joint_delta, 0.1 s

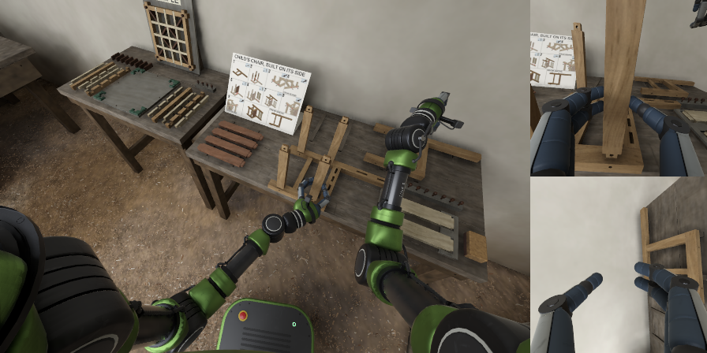R joints 10 24 97 -60 -30 -144, 750 -462 1157, 62 -65 -44, -48 12 -87, 44, tips 0 -31 145, 12 30 146, -12 29 146. L joints -35 -4 93 91 -25 -1, 560 -120 953, 94 -33 -1, -33 -94 0, 28, tips 0 20 144, 12 -25 145, -12 -25 146. Torso joints 635. Base. Head 8 55. Camera 105 9 1630, 56 8 -82, 14 -99 0

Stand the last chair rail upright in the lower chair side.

R500500500500500500499t500501500i500500500m500499500 L500501486526500471485t500475489i500522492m500525490 B500500500
